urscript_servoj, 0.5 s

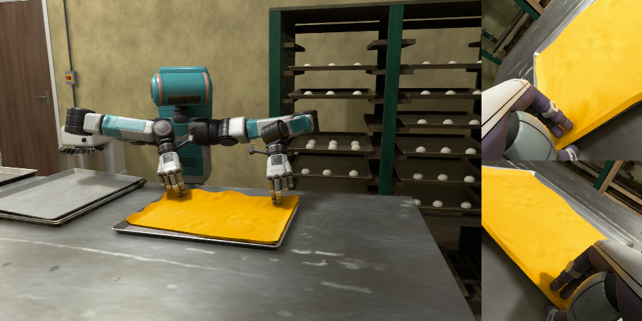R joints 118 23 -99 115 63 -68 98, 526 89 30, 0 24 -97, 99 14 3, 17, tips 15 30 122, 24 63 123, 6 62 123, -9 31 78, -18 32 70. L joints -44 105 59 105 73 -59 31, 592 406 29, 4 14 -99, -100 4 -3, 17, tips 15 -31 122, 24 -63 123, 7 -63 123, -9 -31 78, -18 -33 71. Torso joints 215. Camera 1801 401 424, -97 -9 -22, -8 100 -2
servoj([2.0634, 0.3984, -1.7199, 2.0127, 1.0976, -1.1831, 1.7101]) # right
rq_move(208) # right
set_thumb([0.015, 0.030, 0.122]) # right
set_index([0.024, 0.063, 0.123]) # right
set_middle([0.006, 0.062, 0.123]) # right
set_ring([-0.009, 0.031, 0.078]) # right
set_little([-0.018, 0.032, 0.070]) # right
servoj([-0.7596, 1.8386, 1.0258, 1.8324, 1.2772, -1.0292, 0.5342]) # left
rq_move(209) # left
set_thumb([0.015, -0.031, 0.122]) # left
set_index([0.024, -0.063, 0.123]) # left
set_middle([0.007, -0.063, 0.123]) # left
set_ring([-0.009, -0.031, 0.078]) # left
set_little([-0.018, -0.033, 0.071]) # left
set_torso([0.215])

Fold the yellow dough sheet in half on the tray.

servoj([2.0688, 0.3919, -1.7164, 2.0202, 1.0782, -1.1926, 1.7259]) # right
rq_move(255) # right
set_thumb([0.015, 0.038, 0.122]) # right
set_index([0.023, 0.054, 0.121]) # right
set_middle([0.006, 0.052, 0.123]) # right
set_little([-0.018, 0.032, 0.071]) # right
servoj([-0.7512, 1.8353, 1.0281, 1.8328, 1.2755, -1.0295, 0.5315]) # left
rq_move(248) # left
set_thumb([0.015, -0.040, 0.122]) # left
set_index([0.024, -0.059, 0.122]) # left
set_middle([0.007, -0.054, 0.123]) # left
set_ring([-0.010, -0.031, 0.078]) # left
